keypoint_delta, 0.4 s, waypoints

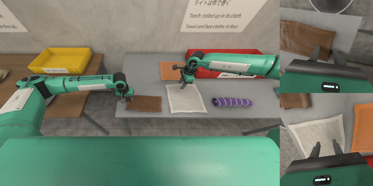R 297 515 430, -1 100 0, 0 0 100, 43. L -83 585 344, 13 99 0, -99 13 6, 46. Base. Head 0 55. Camera 625, 0 82 57, 100 0 0

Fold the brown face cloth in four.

R500500500 L505521502499500501490503501 B500500500
